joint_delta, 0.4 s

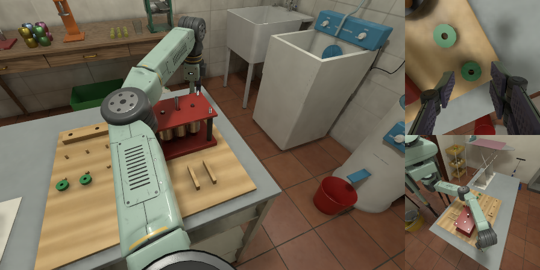R joints -19 98 81 53 89 102 -106, 883 -89 63, 0 0 -100, 95 -32 0, 45. Torso joints 581. Base. Head -10 45. Camera 236 -14 493, 70 -12 -70, -17 -99 0

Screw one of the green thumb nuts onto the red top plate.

R486477510531507479486500 B500500500
